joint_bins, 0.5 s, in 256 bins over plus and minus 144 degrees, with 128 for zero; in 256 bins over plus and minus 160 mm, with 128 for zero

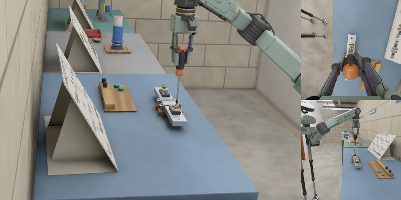R joints 61 116 -67 80 -66 115 -66, 704 -134 239, 0 0 -100, 100 10 0, 30. Torso joints 583. Base. Camera 1107 1438 681, -18 -92 -35, -98 17 7

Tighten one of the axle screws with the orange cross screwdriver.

129 128 128 129 128 128 89 0 128 128 128 128
